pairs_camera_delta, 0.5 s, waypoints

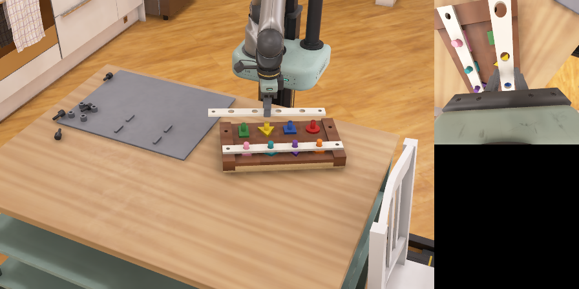R 151 -107 1773, 1 80 60, 0 -60 80, 31. Camera 1098, -1 -80 -60

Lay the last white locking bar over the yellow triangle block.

position x=+38 y=+21 z=+6 rotation rx=+0.1 ry=-2.2 rz=-1.5 grip=-31
